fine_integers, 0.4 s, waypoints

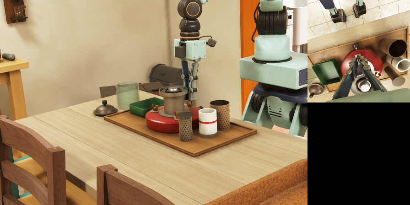R 457 4 95, 7 1 -100, 1 100 1, 11. Base. Camera 1494 1187 547, -57 -77 -29, -79 61 -7
45739,448,9548,178,30701,219,1097,0,0,0

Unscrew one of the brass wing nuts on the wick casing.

45779,513,8196,494,30739,215,0,-19,13,0
